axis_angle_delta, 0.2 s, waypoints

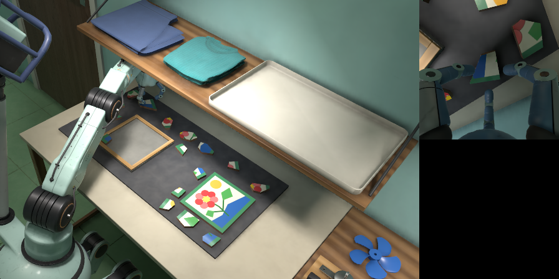R 620 256 43, -1 1 -100, 94 33 0, 57, tips 0 -36 137, 31 18 138, -32 18 138. Base. Camera -326 -835 1178, 57 44 -69, 66 -74 7

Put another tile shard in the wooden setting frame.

position: -0.1 -0.3 -2.1; rotation: 0.02 -0.27 -0.96 0.9; gripper: 5.7; thumb: 0.0 0.1 0.0; index: 0.1 0.0 0.0; middle: 0.0 0.0 0.0
base: 0.0 0.0 0.0
